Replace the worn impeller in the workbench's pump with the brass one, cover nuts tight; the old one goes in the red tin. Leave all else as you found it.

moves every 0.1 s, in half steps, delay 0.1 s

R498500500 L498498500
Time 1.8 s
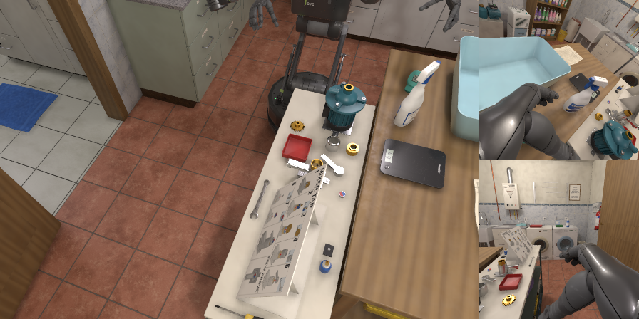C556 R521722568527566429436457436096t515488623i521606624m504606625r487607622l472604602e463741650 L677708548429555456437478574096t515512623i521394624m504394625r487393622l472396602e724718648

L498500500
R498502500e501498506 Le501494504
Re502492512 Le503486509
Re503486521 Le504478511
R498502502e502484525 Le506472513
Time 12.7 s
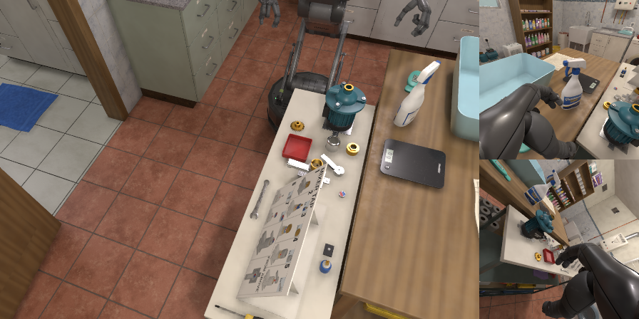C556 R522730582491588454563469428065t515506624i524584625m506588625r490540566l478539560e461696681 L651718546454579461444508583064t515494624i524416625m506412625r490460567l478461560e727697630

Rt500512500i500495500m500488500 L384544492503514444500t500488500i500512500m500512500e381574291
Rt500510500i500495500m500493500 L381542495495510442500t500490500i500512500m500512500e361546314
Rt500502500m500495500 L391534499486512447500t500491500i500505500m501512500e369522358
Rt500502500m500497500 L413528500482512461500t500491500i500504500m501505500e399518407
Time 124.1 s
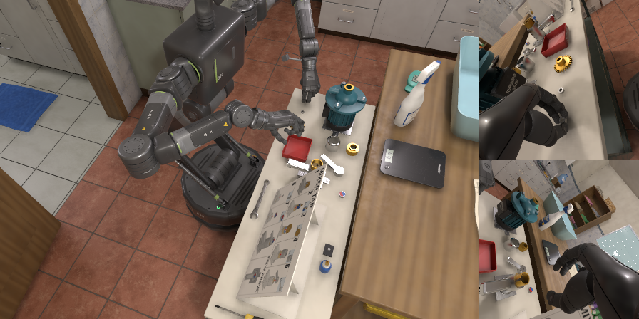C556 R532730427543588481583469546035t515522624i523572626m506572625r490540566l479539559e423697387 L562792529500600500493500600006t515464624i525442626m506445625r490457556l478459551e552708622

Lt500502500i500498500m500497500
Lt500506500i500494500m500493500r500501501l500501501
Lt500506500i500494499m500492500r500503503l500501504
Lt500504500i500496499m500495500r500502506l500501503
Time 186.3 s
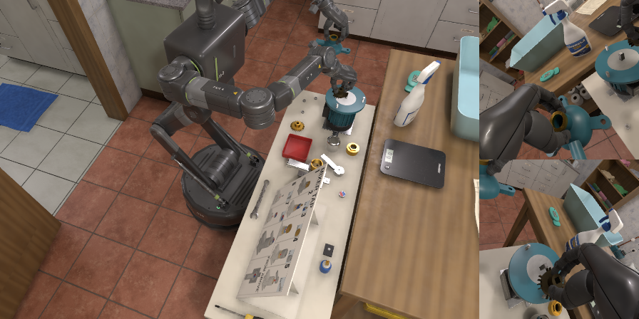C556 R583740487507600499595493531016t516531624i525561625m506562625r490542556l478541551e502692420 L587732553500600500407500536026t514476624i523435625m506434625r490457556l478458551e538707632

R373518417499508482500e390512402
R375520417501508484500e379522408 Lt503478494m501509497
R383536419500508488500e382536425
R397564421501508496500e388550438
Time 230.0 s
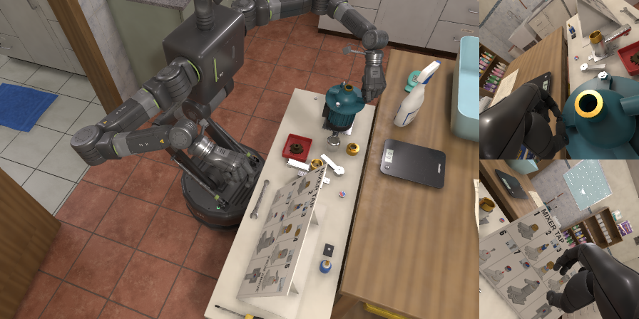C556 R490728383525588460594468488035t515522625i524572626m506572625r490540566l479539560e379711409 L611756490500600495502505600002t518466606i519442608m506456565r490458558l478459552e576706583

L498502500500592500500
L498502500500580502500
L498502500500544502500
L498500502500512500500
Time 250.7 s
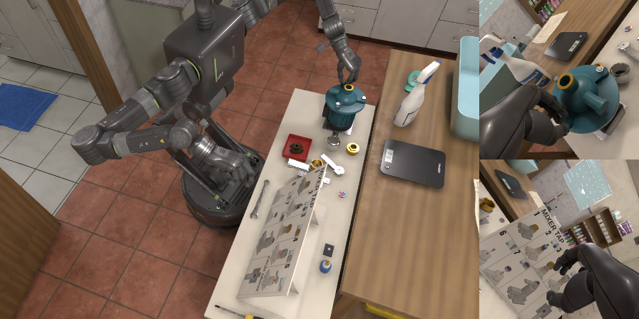C556 R490728383525588460594468488035t515522625i524572626m506572625r490540566l479539560e379711409 L595752513500600501432500574006t516466625i525444626m506444626r490458558l478459553e564691606

L500498500498514500500t500498499i499502499m500502499
L500498502500494502500t500501500i500499500m500499500
L498498502502462502500m500499500
L500496502500428502500t500501500i500498500m500499500e518514475
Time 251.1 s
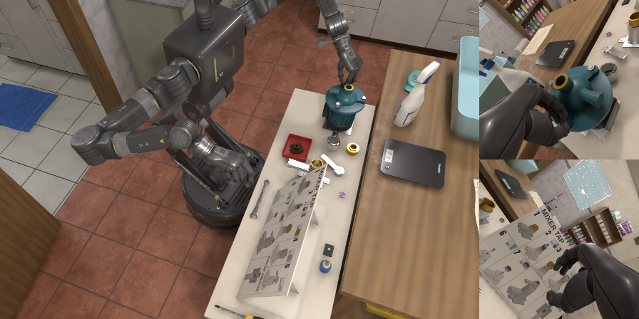C556 R490728383525588460594468488035t515522625i524572626m506572625r490540566l479539560e379711409 L595752513500600500439500579009t516467625i524443626m507443627r490458558l478459553e563692608

L500496500500402500500t500502500i500498500m500499500
L502498500500386500500t500505500i500495500m500497499
L502498498500376500500t500505500i500492499m499492498r500500502l500502502
L502500498500372500500t499502500i499494499m500494499r500500504l500501504e544476386
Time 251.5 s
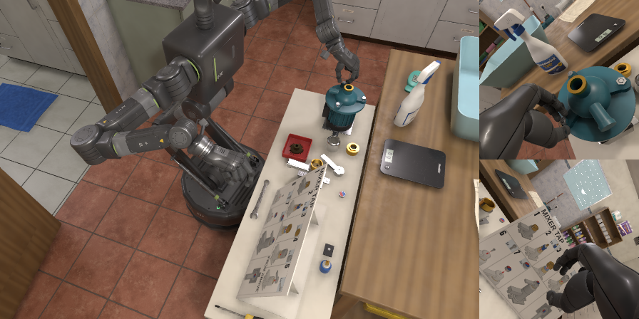C556 R490728383525588460594468488035t515522625i524572626m506572625r490540566l479539560e379710409 L595752513499600500404499529016t516470625i525439626m507440626r490458559l478459553e567692601

L502498498500372498500i499498499m500497499
L502500500502372500500m500501500r500500503l500500503e529480381
L500500500502372500500i500501500r500500502e517470379
L500500502502372500500r500500502l501500502e504452387
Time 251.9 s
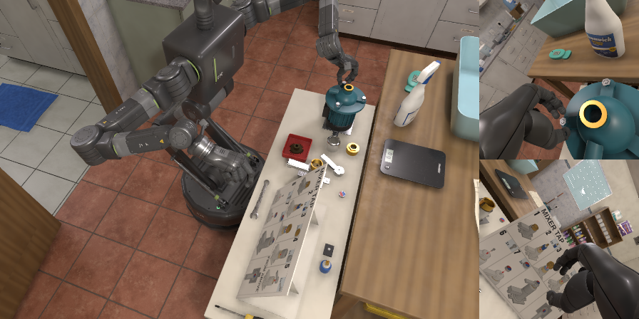C556 R490728383525588460594468488035t515522625i524572626m506572625r490540566l479539560e379710409 L595752513499600499413499450021t515471625i524435625m506435625r490458563l478460557e575689580

L500500502502372500500e494448396
L502500502502372500500r500501501l501500501e490458411
L502500500502390500500t500494499i500504500m500505500r500501502e493480432
L502500500502432500500t500493499
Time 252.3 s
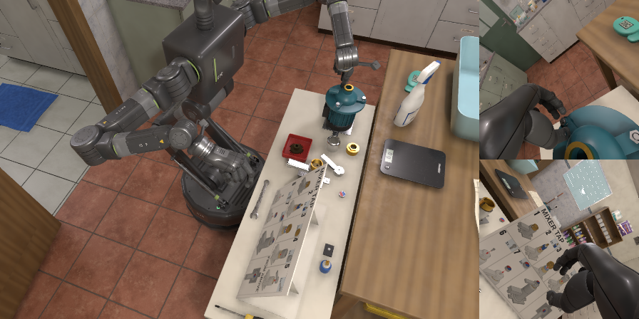C556 R490728383525588460594468488035t515522625i524572626m506572625r490540566l479539560e379710409 L595752513500600500478500402020t515471625i524436625m506436625r490459565l479460559e575681561

L502500502500474500500i500504500m500506500
Lt500496500i500504500m500506500
Lt500502500i500504500m500506500
Li500505500m500500499
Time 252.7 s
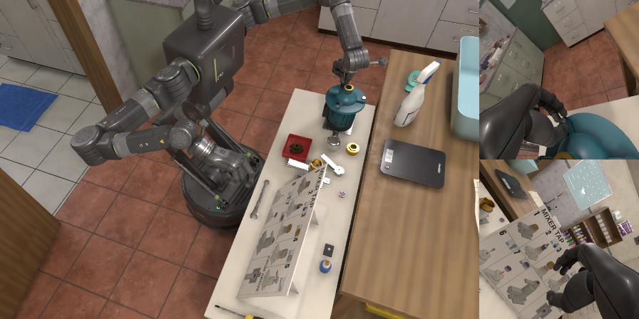C556 R490728383525588460594468488035t515522625i524572626m506572625r490540566l479539560e379711409 L595752513500600500498500400009t515466625i524441625m506443626r490459566l479460559e575680557

Li500505500m500499499
hold
Lt500495499i499501499m500504499r500500499
Lr500500497l500500498
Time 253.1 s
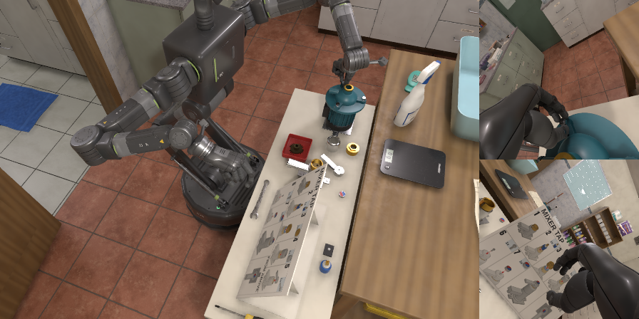C556 R490728383525588460594468488035t515522625i524572626m506572625r490540566l479539560e379711409 L595752513500600500498500400009t515468624i524445626m506443625r490459566l479460559e575680557

L500500502500518500500m500504499
L500500502500558500500i500502499r500500497l500500497
L500498502500600500500r500500497e493476541
L500498502500620500500
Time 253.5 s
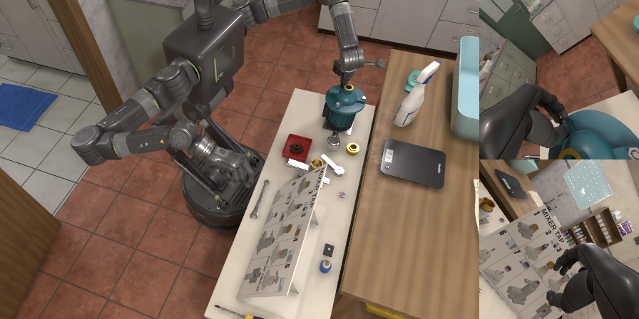C556 R490728383525588460594468488035t515522625i524572626m506572625r490540566l479539560e379711409 L595753513500600500476500403007t516466624i524444625m506444625r490459563l478460556e574679558

L500498502500624500500t499496499r500499498l501499499e490480573
L500500502500624500500t499495499m500504499l501499499
L500500500500626500500r500499498l500499498e491520610
L500500502500626500500m500504498
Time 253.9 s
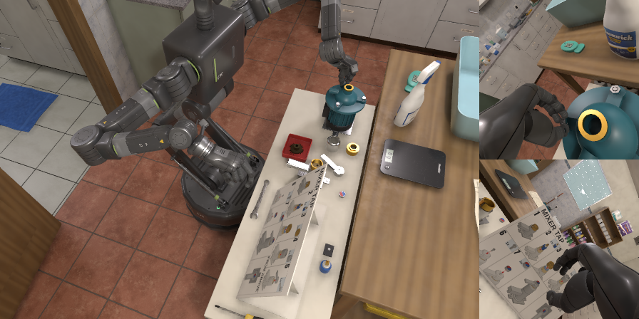C556 R490728383525588460594468488035t515522625i524572626m506572625r490540566l479539560e379711409 L595753513500600500413500451007t516466624i524444625m507444626r490459560l479459555e573676571

L500500502500626500500i499503499r500499498e479558634
L500498500500626500500t499495498i499504499m499504498
L500498502500620500500
L500498502498610500500
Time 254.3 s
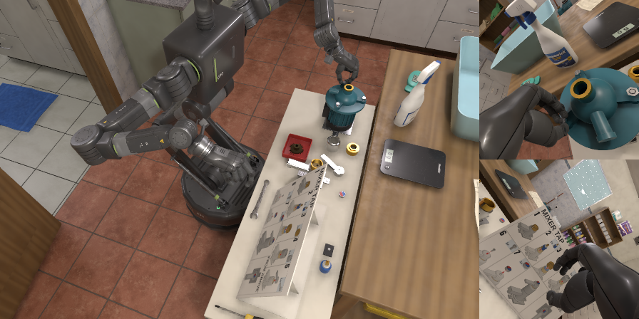C556 R490728383525588460594468488035t515522625i524572626m506572625r490540566l479539560e379711409 L595753513500600501404500529006t516465624i524444625m506444625r490458558l478459554e569685595

L500500502498600502500
L502500500498578502500
L502498500500550500500
L502498500500522500500
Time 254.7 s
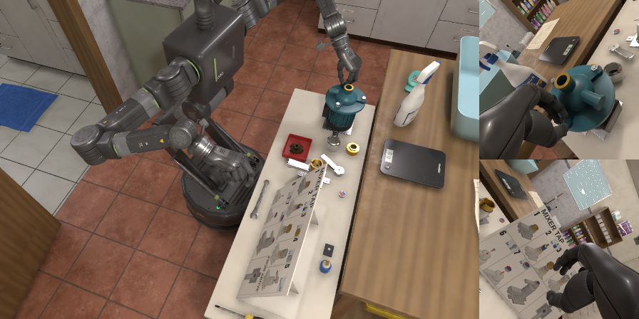C556 R490728383525588460594468488035t515522625i524572626m506572625r490540566l479539560e379711409 L595753513500600500438500578005t515465624i524444625m506445625r490458558l478459553e563691607

Lt499498500i499503499m501504499
Lr500501501
L500498500500500502500
Lt499496499l501501501
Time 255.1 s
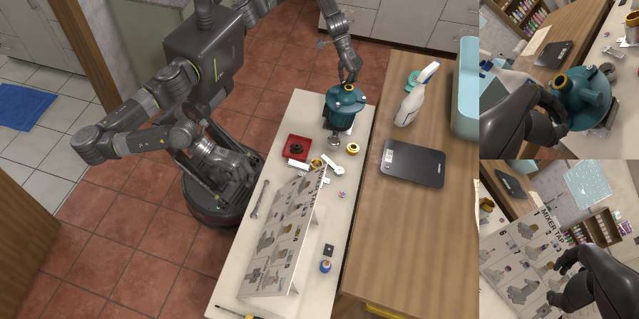C556 R490728383525588460594468488035t515522625i524572626m506572625r490540566l479539560e379711409 L596752513501600500442500582006t515466624i524444625m507445626r490458559l478459554e563692608

hold
Lt500496499
L500498502500494500500t500499500i500501500m500501500l500499499
L498498502500482500500t500501500i500499500m500499500
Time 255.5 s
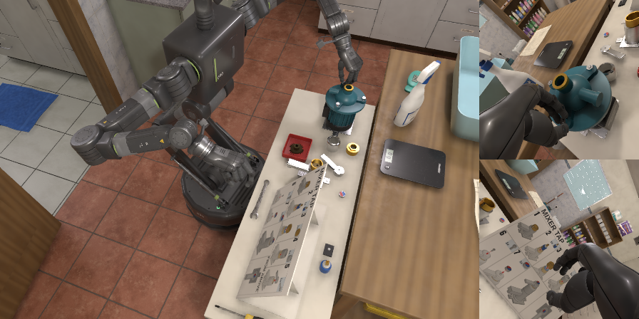C556 R490728383525588460594468488035t515522625i524572626m506572625r490540566l479539560e379711409 L596752513500600500442500582006t515465624i524444625m507445626r490459560l479460554e563692608

L498496502500450500500t500502500i500499500m500499500e510510485
L500496500500422500500t500503500i500498500m500498500
L500496500500398500500t500503500i500498500m500499499
L502498498500384500500t500505500i500494499m500494498r500500501l500501501
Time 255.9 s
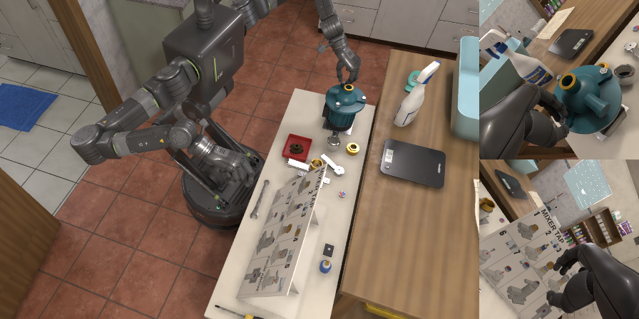C556 R490728383525588460594468488035t515522625i524572626m506572625r490540566l479539560e379710409 L595752513500600500418500557012t515468624i525441626m507441627r490459559l478459553e564693606

L502498498500376500500t500503500i499494499m500493499r500500502l500500502e544468391
L502498498500374500500t500501500i499496500m500495500r500500503l500500503
L502498498502374498500r500499503l500500503
L500498500502374500500i500501500r500500502e527490383
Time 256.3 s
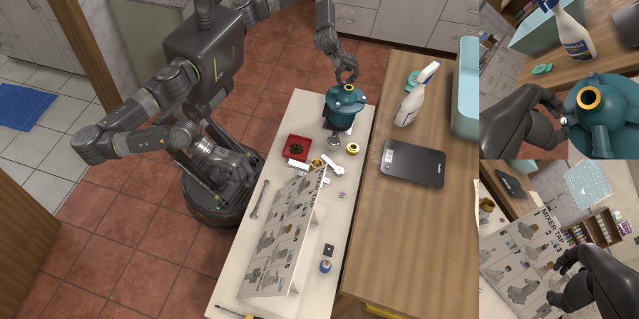C556 R490728383525588460594468488035t515522625i524572626m506572625r490540566l479539560e379711409 L595752513500600499402500482021t515471624i524435625m507435625r490459562l478459556e572688589

L500502500502372500500r500500502l500500502e514474385
L500502500502372500500e503462393
L502502500502372500500m500501500r500500502e495460404
L500500500500372500500r500501502l501501502e492472420
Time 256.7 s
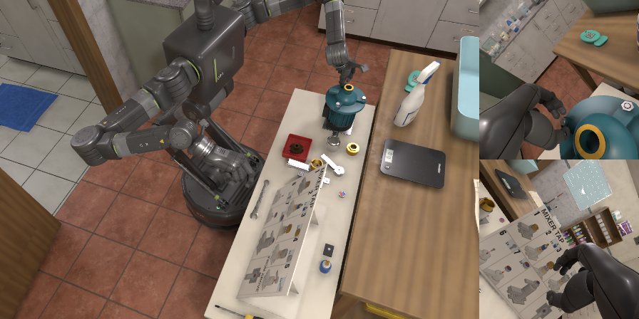C556 R490728383525588460594468488035t515522625i524572626m506572625r490540566l479539560e379711409 L595752513500600500446500416020t515471624i524436625m507435626r490459564l478460558e576684568

L502502502500402500500t500495500i500504500m500506500
L502498502500446500500l501501501
L501500504t500495500i500504500m500506500
Lt500496500i500505500m499506500
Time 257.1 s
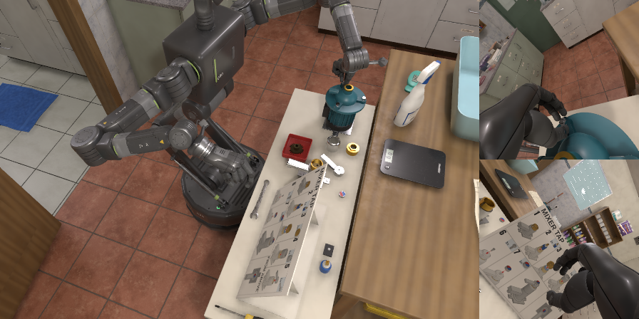C556 R490728383525588460594468488035t515522625i524572626m506572625r490540566l479539560e379711409 L595752513500600501498501400012t515467624i524439625m507441626r490460566l479461560e575681557

Lt500501500m500506500
Li500505500m500506500
Lt500496499i500501500m500502499
Lt501490498i499502499m499502498r500500498l500500498
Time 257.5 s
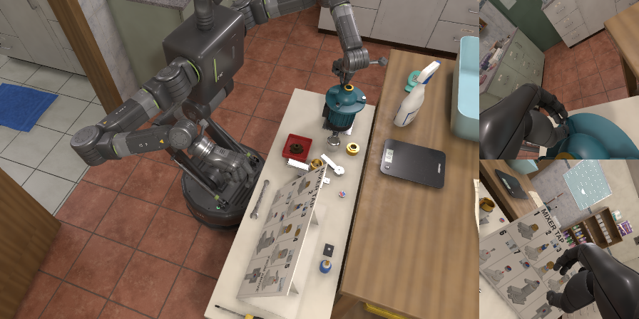C556 R490728383525588460594468488035t515522625i524572626m506572625r490540566l479539560e379711409 L595752513500600501498501400008t515468625i524444626m507446626r490460566l479461560e575681557

Lr500500497
Lt501491498i499503499m500503499l500500497
L502500502500528500500m500504499r500500497e497488508
L502500502498572500500m500504498r500500497l501500498
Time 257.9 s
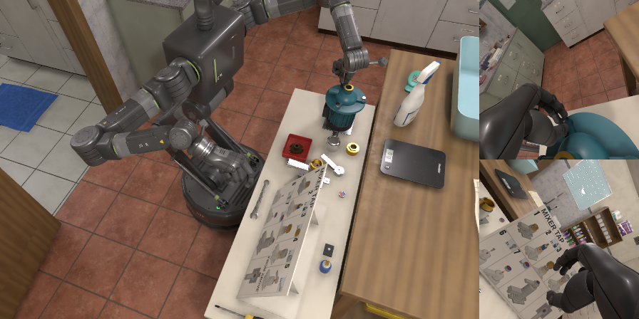C556 R490728383525588460594468488035t515522625i524572626m506572625r490540566l479539560e379711409 L595752513500600500497500400006t515465625i524443626m506445626r490460563l479461557e575681557

L502500502498610500500r500500497l501499498
L502500502500624500500e492478564
L502500502500626500500i499505498r500499498l500499498
L502500502500626500500
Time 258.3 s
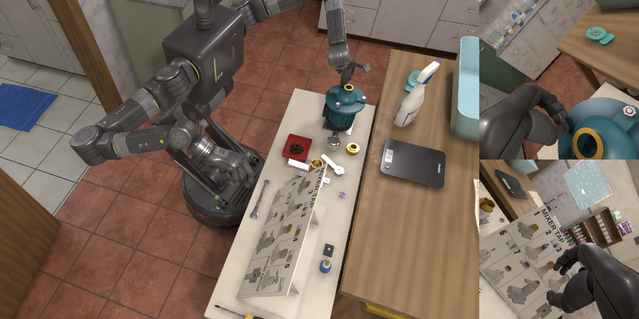C556 R490728383525588460594468488035t515522625i524572626m506572625r490540566l479539560e379711409 L595752513500600500435500424005t516465625i524443626m506446625r490460560l479460555e574678565

L502500502500626500500e489528618
L502498502500626500500t498493498i499504499m500502499r499499499l500500499
L500498500500626500500
L500498500500626500500e466558624
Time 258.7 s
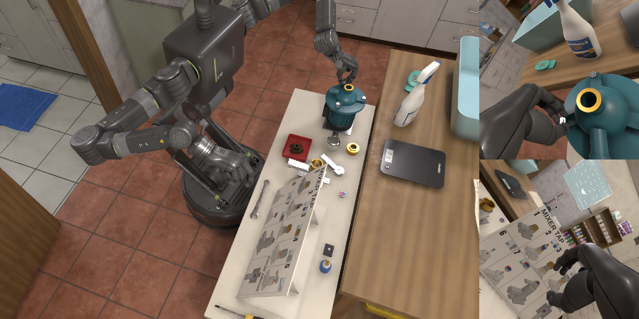C556 R490728383525588460594468488035t515522625i524572626m506572625r490540566l479539560e379711409 L595753513499600500400499495005t516464625i524443626m506446625r490458559l479459553e571681585

L500498500500620498500
L502500500498608498500
L500500500498596500500t498495498
L500500500498568500500
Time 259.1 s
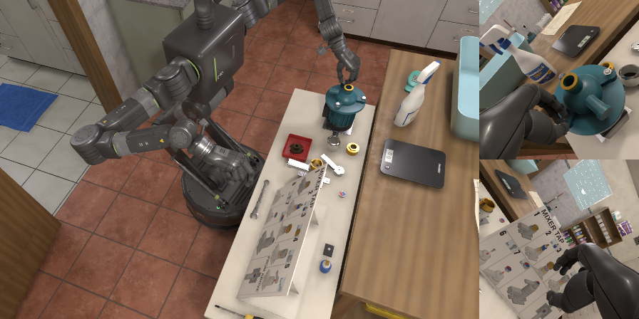C556 R490728383525588460594468488035t515522625i524572626m506572625r490540566l479539560e379710409 L595753513500600500423500564005t516464625i524442626m506446625r490458558l478459553e565690604

L500498500500540500500t498496499i500503499m500502500e492500511
L500498500500512500500t500499500i500501500m500501500
L500496500500492500500t501500500i500499500m500500499
L498496500500460500500t501501500i499499500m500499499e508508489
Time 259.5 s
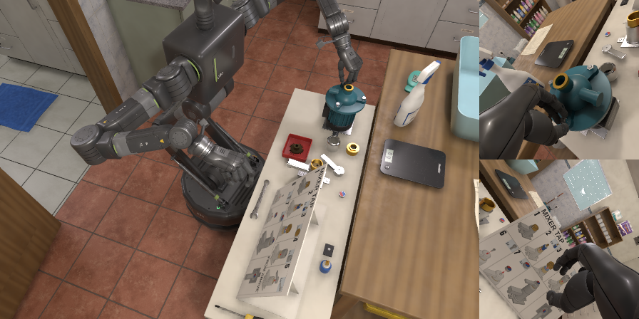C556 R490728383525588460594468488035t515522625i524572626m506572625r490540566l479539560e379710409 L595752513500600500441500580006t515465625i524441626m506445626r490458558l478459553e563692608

L498496500502428500500t500502500i499498500m500498500
L500498498500402500500t500503500i500498500m500498500
L502496498500386500500t500505500i500496499m500495499r500500501l500500501
L502498498500376500500i500496499m500492499r500502503l500500502
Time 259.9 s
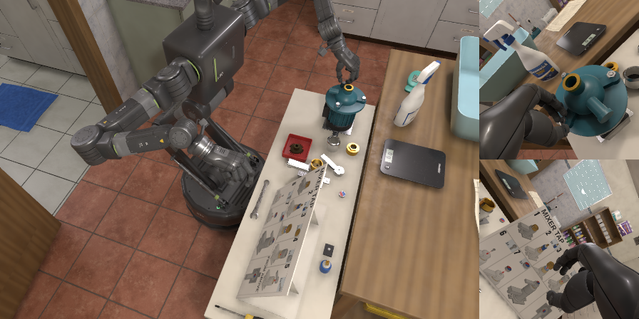C556 R490728383525588460594468488035t515522625i524572626m506572625r490540566l479539560e379711409 L595752513500600500411500545012t516467625i524439626m506442626r490458558l478459553e565691604

L502498498500372500500t499503500m500494500r500502504l500500503
L502498498502372498500i500499500r500502503l500500503e536474374
L502498500502372498500r500500502
L500500500502374500500r500500502l500500502e516476385
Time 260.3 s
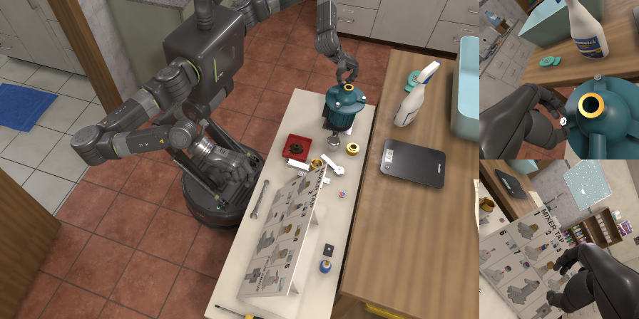C556 R490728383525588460594468488035t515522625i524572626m506572625r490540566l479539560e379711409 L595752513499600499406499466020t515471625i524435625m506435625r490461563l478459556e573687585

L500502500502372500500r500500502e505468389
L502502502502372500500r500500502e498464400
L502502502502372500500e493472414
L502500502500394500500t500494500i500505500m500505500r500499501l501501502e495488441
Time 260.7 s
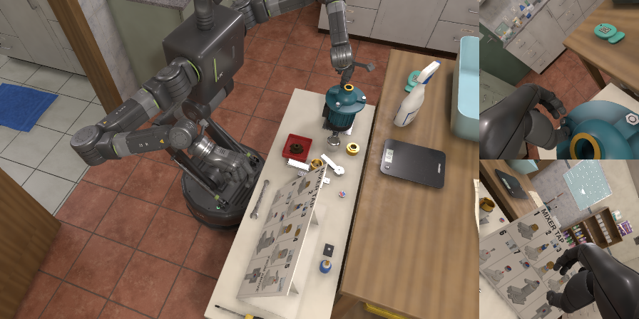C556 R490728383525588460594468488035t515522625i524572626m506572625r490540566l479539560e379711409 L595752513500600500461500408021t515471625i524435625m506435625r490460565l478459558e575682565

L500500500500438500500
L500500502t500494500i500505500m500505500l501501501
Lt500495500i500505500m500505500
Lt500499500i500505500m500505500
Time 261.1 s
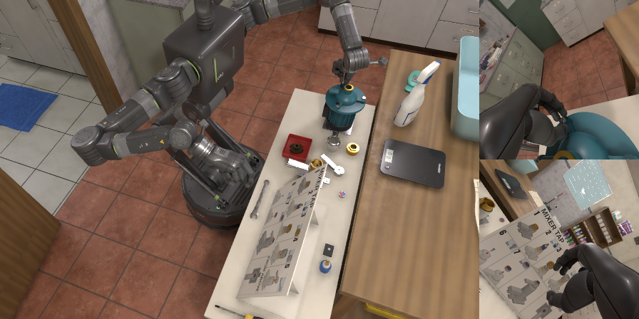C556 R490728383525588460594468488035t515522625i524572626m506572625r490540566l479539560e379711409 L595752512500600500498500400010t515466625i524441626m506441625r490460566l479461560e575681557

Lm500505500
Li500500499m500506499
L502500502500500500500t500493498i499503499m500501499
Lt501489497i499505498m500501498r500500497l500500498
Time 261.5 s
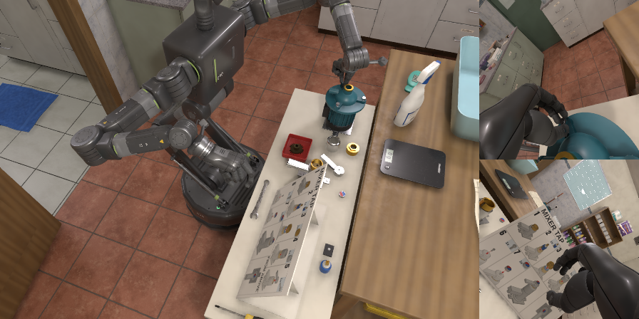C556 R490728383525588460594468488035t515522625i524572626m506572625r490540566l479539560e379711409 L595752513500600500498500400008t515467625i524442626m506445626r490460566l479461560e575681557

Lt500490498
L502500502500520500500t501493498i500504499r500500497l500500497
L502500502500564500500r500500497e495482517
L501500504500602500500i499504499r500499498l500499498
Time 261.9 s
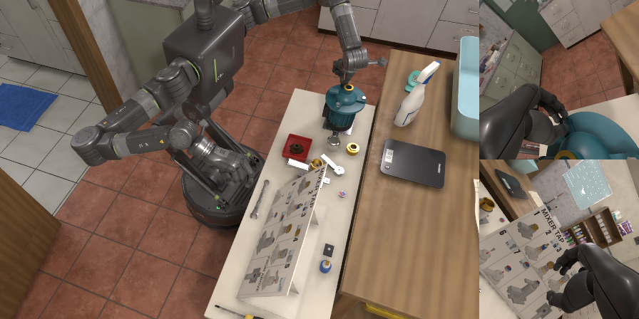C556 R490728383525588460594468488035t515522625i524572626m506572625r490540566l479539560e379711409 L595752513500600500490500400006t515465625i524443626m506444625r490460562l479461557e575681558

L501500504500622500500
L501500504500626500500t500493498r500499499l500499499e492486578
L500500502500626500500t499492498r500499499l501500499
L500500502500626500500i499504499m500502500r500499498l501500498e490522614
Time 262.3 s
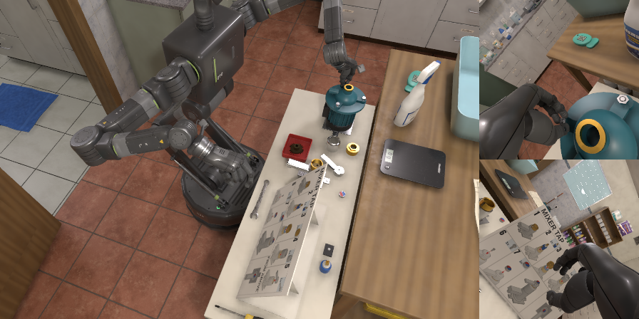C556 R490728383525588460594468488035t515522625i524572626m506572625r490540566l479539560e379711409 L595752513500600500423500436005t517465625i524444626m506445624r490459561l478459555e573677568

L502500502500626500500
L502498502498626500500t498493498e477558634
L502498502498626500500i499505498m500502499
L502500502498620500500
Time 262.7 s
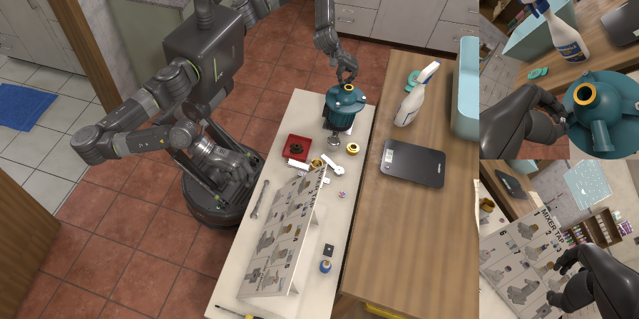C556 R490728383525588460594468488035t515522625i524572626m506572625r490540566l479539560e379710409 L595752513500600500401499511005t516464625i524443626m506445625r490458559l479459553e570682589

L502500500500610500500
L502500500500598500500
L502500500498576500500
L502498500498546500500
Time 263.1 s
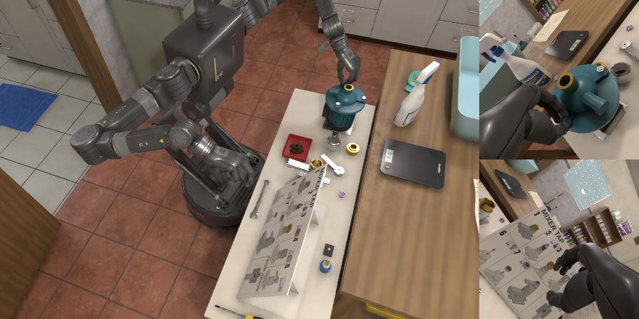C556 R490728383525588460594468488035t515522625i524572626m506572625r490540566l479539560e379710409 L595752513500600501431499573005t515464625i524443626m506444625r490458559l479459553e564690606

L502498500498520500500
hold
hold
hold
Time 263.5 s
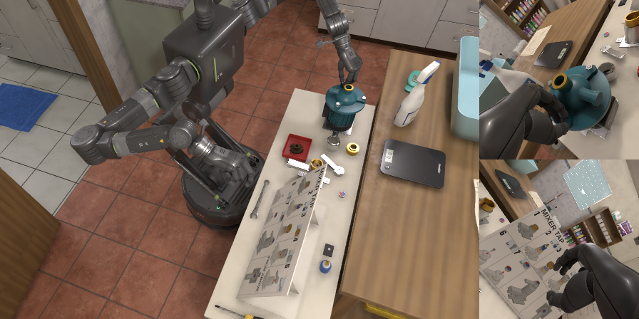C556 R490728383525588460594468488035t515522625i524572626m506572625r490540566l479539560e379710409 L595752513501600500442500582005t515464625i524443626m506444625r490458559l479459553e563692608

L502498500500494500500t499496499i499503499m500502499
L500496500500484502500t500499500i500501500m500501500
L500496500502454502500t500501500i500499500m500499500e510504485
L500496500500426500500t500501500i500499500m500498500
L500498498500400500500t500502500i500498500m500498500
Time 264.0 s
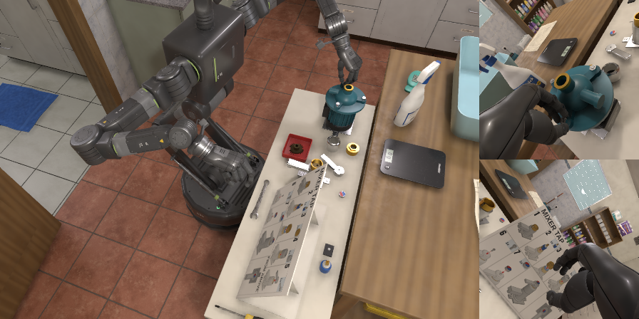C556 R490728383525588460594468488035t515522625i524572626m506572625r490540566l479539560e379710409 L595752513499600500433500574007t515464625i525442626m506443626r490458559l479459553e563692608

L500498498500386500500t500503500i500498500m500498500
L502498498500378500500t500506500i500494500m500494500r500500502l500500502e543466395
L502498498500374500500i499495500r500500503l500501504
L502500500502372500500t500503500r500499503l500501504e534472374
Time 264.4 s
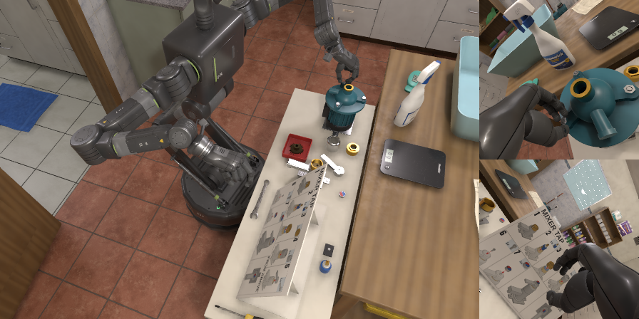C556 R490728383525588460594468488035t515522625i524572626m506572625r490540566l479539560e379710409 L595752513499600500401499515014t515468625i525439626m506440626r490458559l479459554e570689595

L500500500502372500500r500500502l500501503
L500500500502374500500r500500502e516480385
L500502500502374500500l500500502e507476394
L500504502502372500500r499500502e497466404
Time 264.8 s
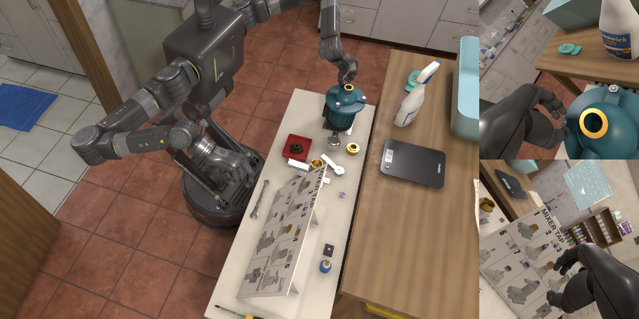C556 R490728383525588460594468488035t515522625i524572626m506572625r490540566l479539560e379711409 L595752513500600499422500438020t515471625i524436626m506436626r490458563l478461558e575686574

L500504502502372500500e491468416
L500502502500398500500t500493500i500507500m500506500r500502502e491476444
L502500500500442500500
Lt500493499i500508499m500506499
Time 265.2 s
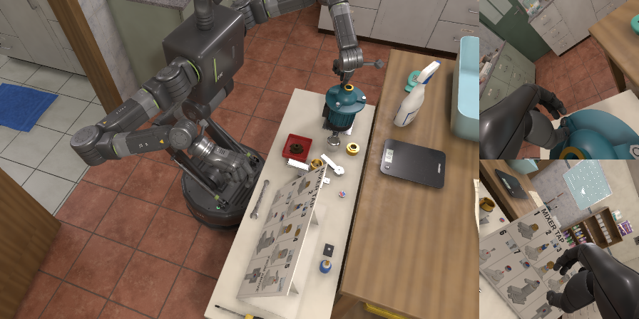C556 R490728383525588460594468488035t515522625i524572626m506572625r490540566l479539560e379711409 L595752513500600501489501401017t515469625i524437626m506437626r490459565l478461560e575680558

Lt500498499i500508499m500506499
Li500502500m500505500
Li499502499m500499500
Lt501493498i499503498m500500499r500500499l501500499
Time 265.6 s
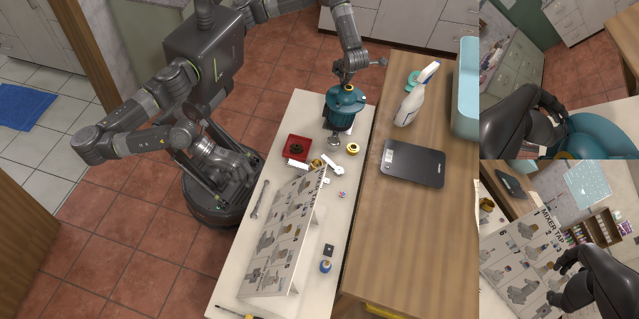C556 R490728383525588460594468488035t515522625i524572626m506572625r490540566l479539560e379711409 L595752513500600501498501400008t514467625i525444626m506445626r490460566l478461560e574680557

Lt501492498i499504499m500501499r500500497l501500497
L502500502498524500500i499504499m500502499
L502500502498568500500r500500497l500500497
L501500504500606500500i499505498m500502499r500500497
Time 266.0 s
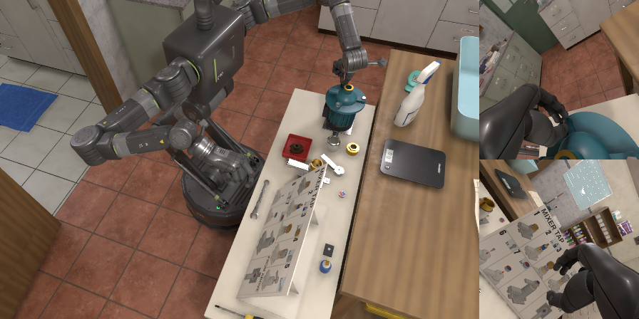C556 R490728383525588460594468488035t515522625i524572626m506572625r490540566l479539560e379711409 L595753513500600500489500401007t514465624i524443626m506444625r490460563l479461557e574680557

L499498504500622500500l500499498e492478564
L500498502500626500500m500502499r500499498l500499498
L500500502500626500500t499493498r500499498
L502498502500626500500l500499498e490526614
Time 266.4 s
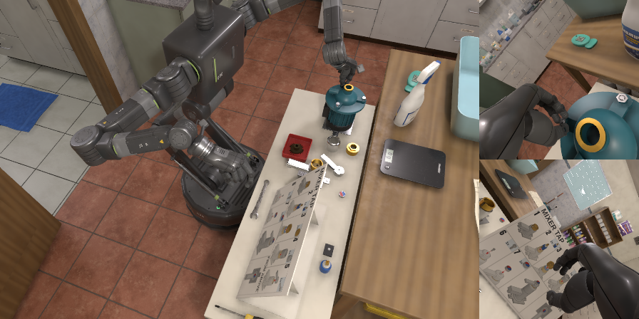C556 R490728383525588460594468488035t515522625i524572626m506572625r490540566l479539560e379711409 L595753513500600500422500437005t516465624i524444626m506445625r490460560l478460554e573676568

L500498502500626500500r500499499
L502498502500626500500e477562632
L502498502500626500500
L502498502498618500500
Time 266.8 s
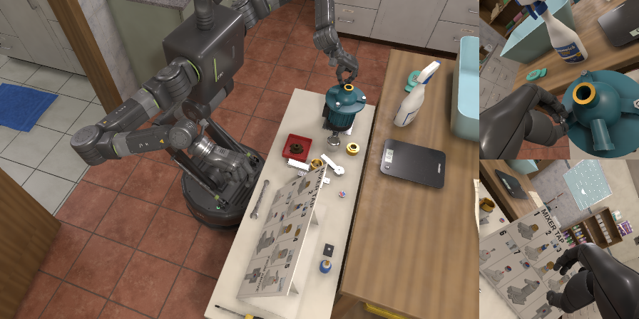C556 R490728383525588460594468488035t515522625i524572626m506572625r490540566l479539560e379711409 L595753513499600501401499514005t515464624i525444626m506444625r490459559l478459553e570682590

L502500502498608500500e463530579
L502500500498596500500t499495499r499499499
L502500500500572500500
L502498500500542500500t499496499i499504499
